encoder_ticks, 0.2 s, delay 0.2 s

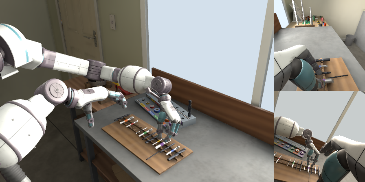R joints 93 34 -73 126 -134 53 -134, 578 162 282, 12 38 -92, 58 72 37, 119, tips 21 -14 152, 30 130 154, 6 130 154. L joints 55 56 -32 86 91 -59 0, 735 374 64, -19 -45 -87, -95 29 6, 4, tips 21 -41 153, 24 -76 155, 9 -55 93. Torso joints 474. Base. Camera 1068 -556 790, -40 81 -44, 91 42 -5
3105,2430,1214,3483,528,2648,523,119,21,-14,152,30,130,154,6,130,154,2677,2689,1683,3028,3082,1371,2045,4,21,-41,153,24,-76,155,9,-55,93,474,0,0,2048

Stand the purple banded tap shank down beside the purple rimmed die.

3105,2430,1214,3483,528,2648,523,119,21,-14,152,30,130,154,6,130,155,2679,2693,1670,3023,3091,1382,2038,4,21,-40,154,24,-76,155,9,-55,93,474,0,0,2048
